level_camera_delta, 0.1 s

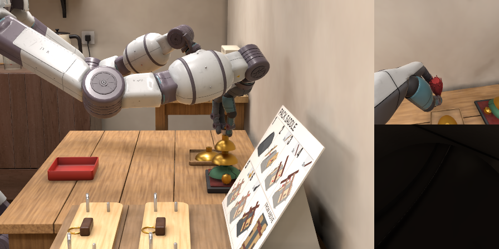R 122 408 1777, 1 100 0, -45 0 89, 21, tips 22 36 154, 34 78 154, 9 78 155. L 114 335 2083, 9 91 -39, -98 1 -21, 0, tips 22 -44 153, 25 -74 154, 9 -56 79. Base. Camera 590, 0 22 98, 100 0 0

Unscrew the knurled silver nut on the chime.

R501500501499477501501t500500500i500501500m500501500 L500500501500500500499t504481494i503521492m500500500 B500500500
